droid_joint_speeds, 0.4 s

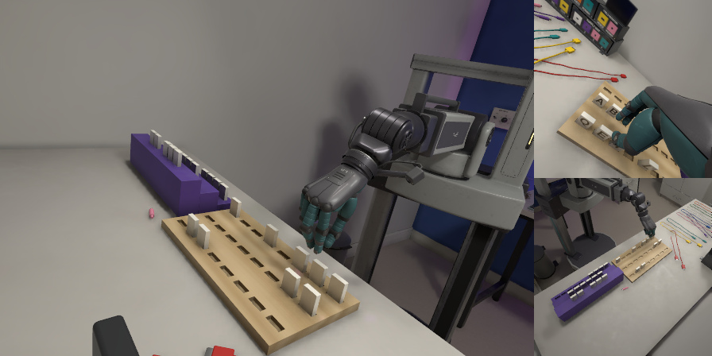R joints 7 92 33 -9 -53 14, 676 -87 916, 4 -2 -100, 95 -31 4, 19, tips 15 31 122, 23 64 123, 6 64 122, -8 31 78, -18 32 70. Torso joints 596. Base. Camera 1192 92 1200, -81 -49 -33, -56 81 17

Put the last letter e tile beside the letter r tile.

[-0.04, -0.09, 0.005, -0.04, 0.08, 0.06, 0.80, 0.000, 0.000, 0.000, 0.000, 0.000, 0.000, 0.000, 0.000, 0.000, 0.000, 0.000, 0.000, 0.000, 0.000, 0.000, 0.000, 0.000, 0.000, 0.000]
